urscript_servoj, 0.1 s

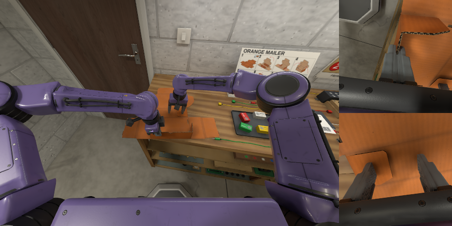R joints 112 12 52 78 -36 -72 70, 557 -38 23, 0 9 -100, -1 100 9, 70. L joints 116 36 66 123 -53 -77 11, 385 55 67, 0 -14 -99, 100 0 0, 3. Torso joints 709. Base. Head 0 52. Camera 125 1 558, 61 0 -79, 0 -100 0
servoj([1.9561, 0.2145, 0.9141, 1.3599, -0.6206, -1.2629, 1.2150]) # right
rq_move(64) # right
servoj([2.0299, 0.6295, 1.1601, 2.1381, -0.9182, -1.3421, 0.1933]) # left
rq_move(248) # left
set_torso([0.709])
set_base([0.000, 0.000, 0.0000])
set_head([-0.0006, 0.9090])

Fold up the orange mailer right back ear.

servoj([2.0008, 0.2419, 0.9177, 1.3826, -0.5909, -1.3003, 1.2169]) # right
servoj([2.0299, 0.6288, 1.1602, 2.1377, -0.9179, -1.3413, 0.1935]) # left
rq_move(254) # left
set_base([0.000, 0.000, 0.0001])
set_head([0.0012, 0.9071])
